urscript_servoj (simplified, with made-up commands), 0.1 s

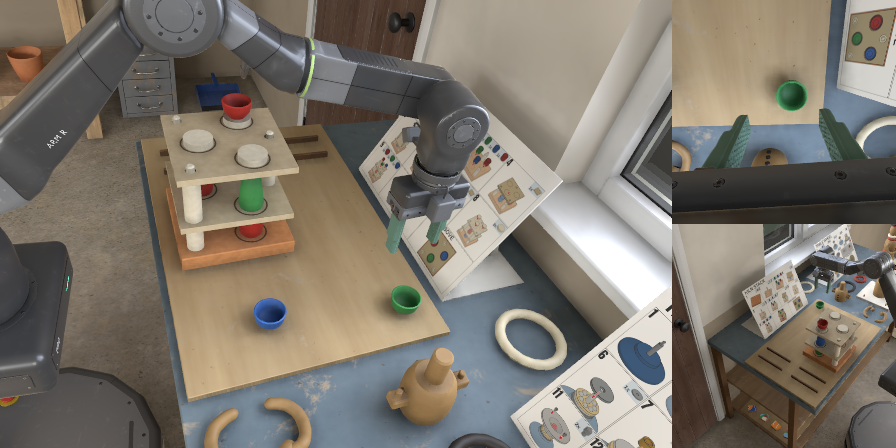R joints 1 55 45 1 80 79, 727 -79 171, -1 1 -100, 99 17 -1, 67. Torso joints 445. Base. Camera 386 -615 724, 27 70 -66, 96 -25 13
servoj([0.0226, 0.9628, 0.7924, 0.0090, 1.3949, 1.3791])
rq_move(99)
set_torso([0.445])
set_base([0.000, 0.000, 0.0000])

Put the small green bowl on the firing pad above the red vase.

servoj([0.0426, 1.0363, 0.7785, 0.0065, 1.3300, 1.3594])
